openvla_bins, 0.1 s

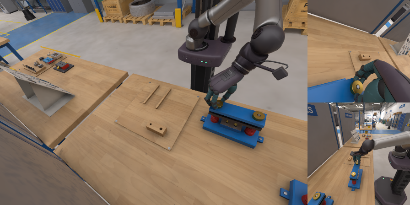R 248 2 541, 16 66 73, -96 27 -3, 23, tips 6 28 123, 25 64 125, 5 68 125, -10 41 57, -22 42 51. Base. Camera 575, -17 -66 -73

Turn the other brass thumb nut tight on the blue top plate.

128 128 128 128 128 128 21 120 115 135 129 133 131 128 135 131 128 127 128 128 128 128 128 128 128
